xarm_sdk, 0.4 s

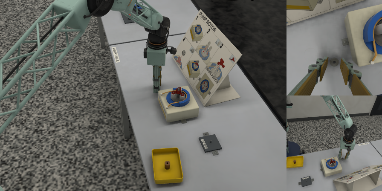R 756 649 36, 0 0 -100, -35 -94 0, 44. Camera 437 -581 1140, 14 72 -68, 97 -22 -3
arm.set_servo_cartesian([756.5, 649.4, 35.7, 179.8, 0.0, -20.5])
arm.set_gripper_position(212)

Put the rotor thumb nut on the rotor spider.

arm.set_servo_cartesian([756.5, 649.4, 27.8, 180.0, -0.1, -20.5])
